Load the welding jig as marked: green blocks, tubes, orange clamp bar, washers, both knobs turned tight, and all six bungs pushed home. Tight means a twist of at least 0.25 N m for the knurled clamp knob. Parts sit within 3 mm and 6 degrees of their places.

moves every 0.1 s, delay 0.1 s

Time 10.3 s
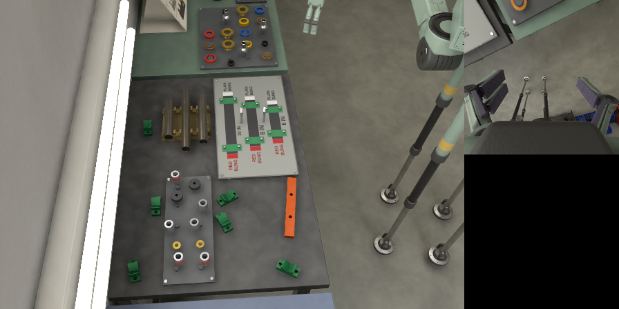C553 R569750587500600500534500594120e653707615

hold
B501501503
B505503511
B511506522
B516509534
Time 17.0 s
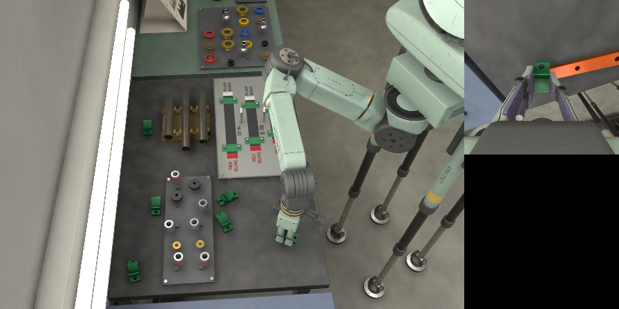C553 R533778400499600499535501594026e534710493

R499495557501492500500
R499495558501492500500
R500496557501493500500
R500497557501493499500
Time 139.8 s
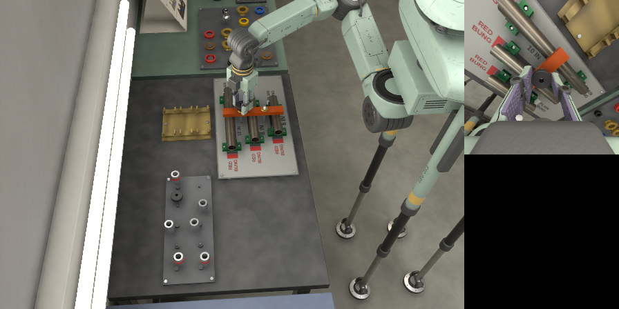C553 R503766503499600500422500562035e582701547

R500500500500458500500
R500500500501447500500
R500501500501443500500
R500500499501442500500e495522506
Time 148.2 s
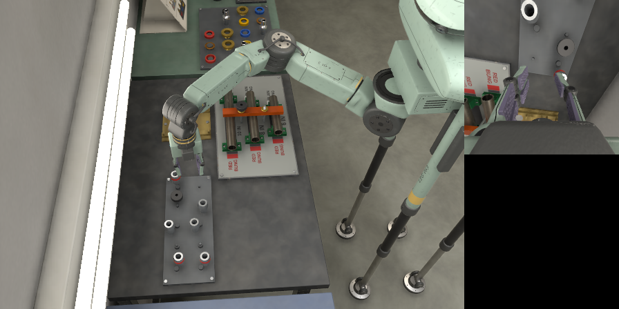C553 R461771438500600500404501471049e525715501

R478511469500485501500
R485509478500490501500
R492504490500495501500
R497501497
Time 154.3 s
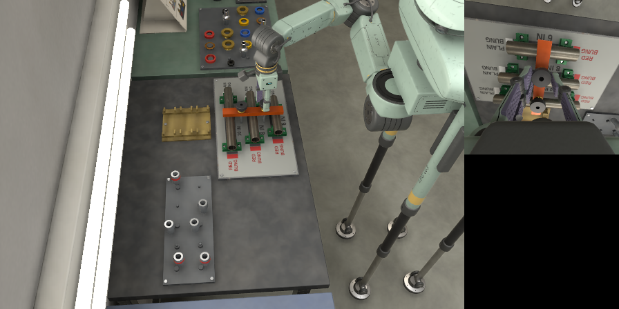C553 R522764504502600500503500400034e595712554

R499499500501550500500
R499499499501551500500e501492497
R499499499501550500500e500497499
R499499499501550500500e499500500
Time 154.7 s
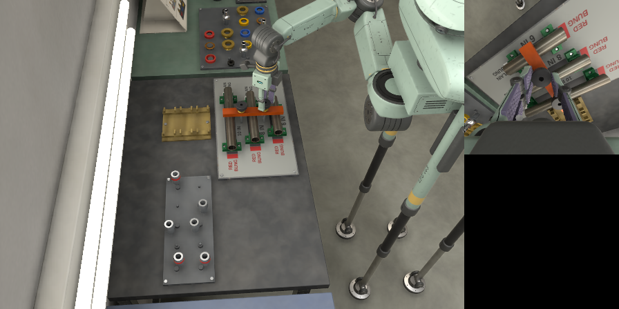C553 R522764504502600499438501422034e597707553

R499499499501551500500e499497499
R499499498501550500500e498501500
R499499498501550500500e499500500
R498499498501550500500
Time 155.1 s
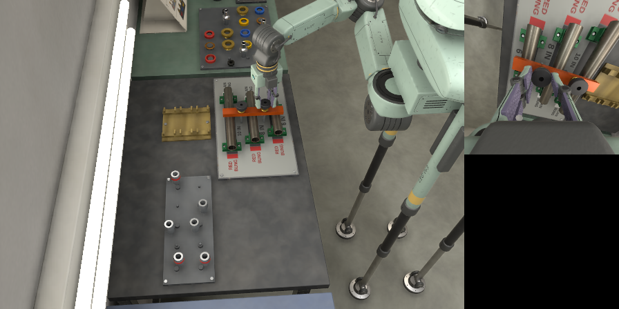C553 R522764504501600499404501473034e597707553

R498499498501550500500e498497499
R498499498501550500500e498498499
R498499498500542500500
R497499498499532500500
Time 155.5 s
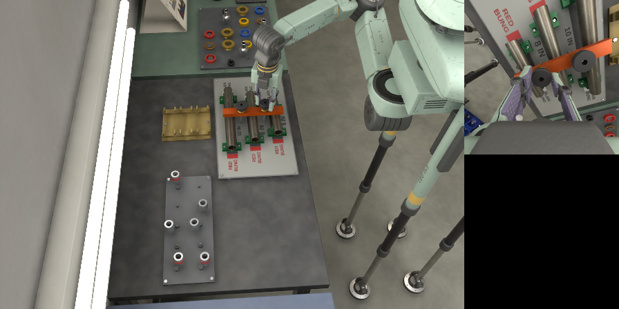C553 R522765504501600500411501546034e598705552

R497499498499518500500
R497499498499507500500
hold
hold
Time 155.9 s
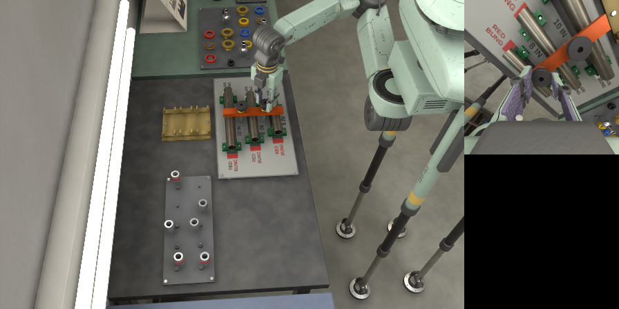C553 R522765504502600500420501560034e599703551

R497499498499487500510
R497499498499473500500
R498500498499458500500
R500500499499449500500
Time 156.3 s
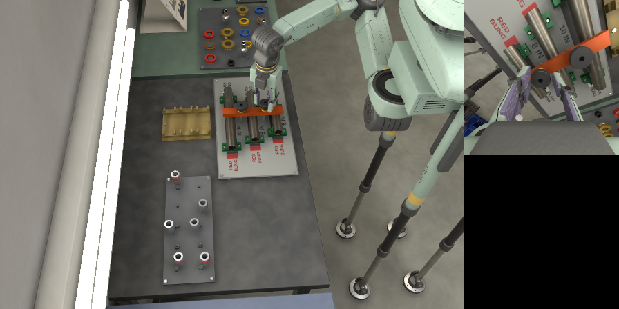C553 R521764504502600500405501531044e597707552

R500500500499443500500e492529509
R500500500499442500500
R500501500499443500500e493519504
R500500500499442500500e498504501
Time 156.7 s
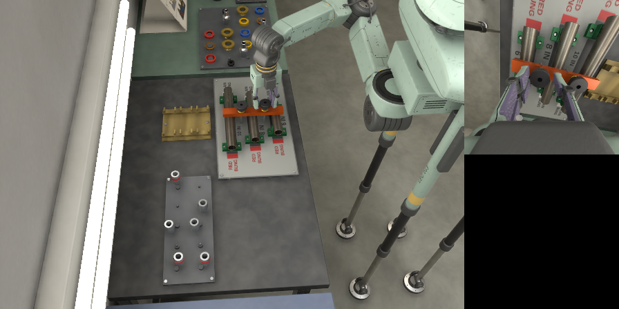C553 R521764504502600499412501452044e594717555

R500500500500443500500
R500500500500442500500e500499500
R500500500499443500500e500501500
R500499501499443500500e503494499
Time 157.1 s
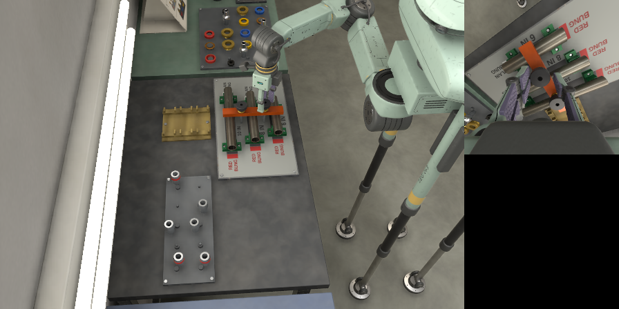C553 R521764504502600500474501403044e593717555

R500500500499442500500
R500500500500443500500e500500500
R500500500499443500500e500500500
R500500500500442500500e502494499
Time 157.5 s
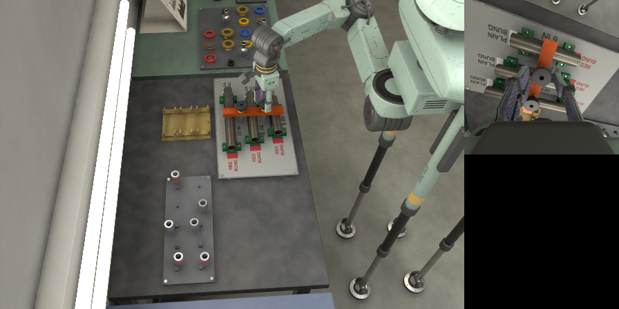C553 R521764504502600501544500410044e593718555

R500500500499442500500e501499500
R500500500499443500500e499503500
R500500500499443500500e500501500
R500500500500442500500e499501500
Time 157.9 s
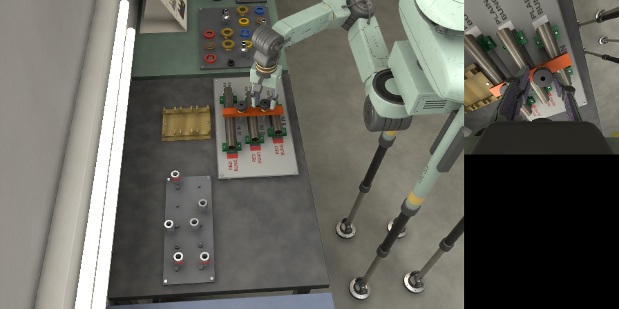C553 R521764504501600500598499480044e594717555

R500500500500441500500e500497499
R500500500499442500500e500504501
R500500500499442500500e502498500
R500500500499443500500e500504501
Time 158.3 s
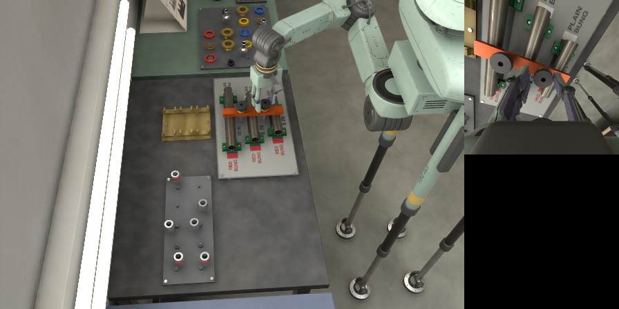C553 R521764504501600500581499559044e594717555

R500500500500443500500e500500500
R500500500500442500500e499502500
R500500500500442500500
R500500500499445500500
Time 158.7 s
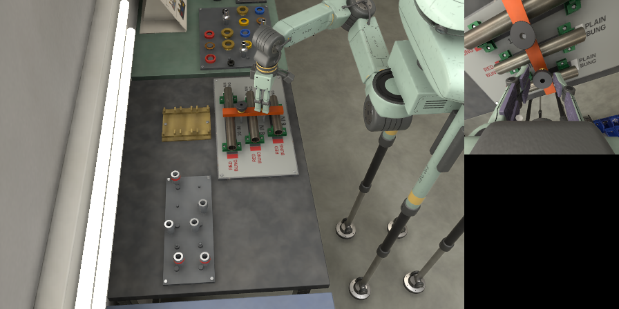C553 R521764504500600500523500597044e594718555

R500501500499452499500e494515502
R500500500500466500460
R500500500500492500460
R500500500500518500460
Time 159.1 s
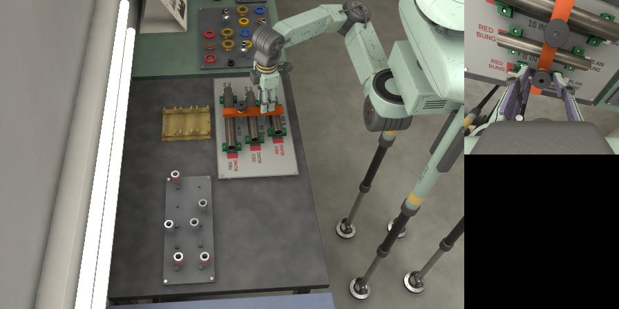C553 R521764504501600500467501594039e592724556

R500500500501540500461
R500500500501552500500
R500500499501557500500
R500500499500558500500
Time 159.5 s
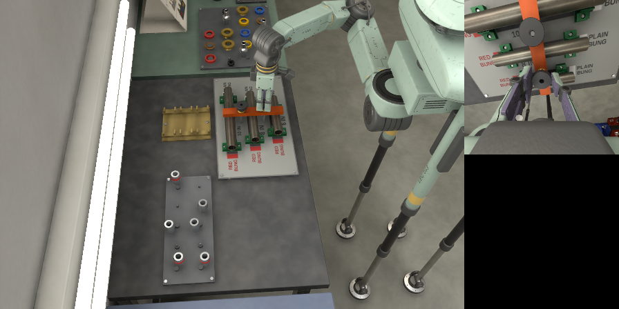C553 R521764504501600500532499595034e594717555

R500500498500559500500e507473493
R500500498501557500500
R500500497501558500500e503484495
R499500497501558500500e500493498
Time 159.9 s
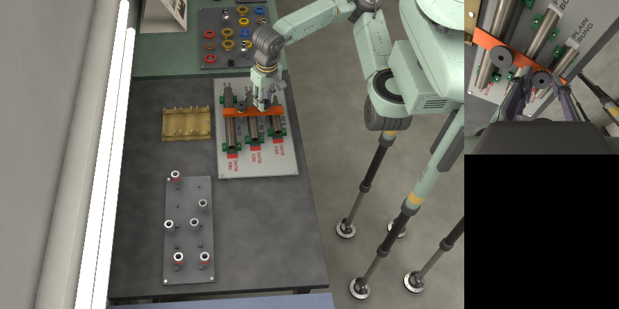C553 R522764505501600501591499541034e597708553

R499500497500559500500e498499499
R498500496500557500500e498497499
R498500496500559501500e497500499
R497500496500558501500e498498499
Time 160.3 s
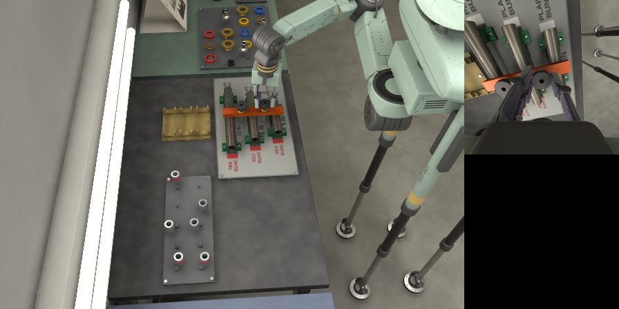C553 R522764505502600501595499470034e597707553

R496500497500559501500e497501500
R496500497500558501500e498500500
R495500497501558502500e497505502
R495500497501558502500e499500500
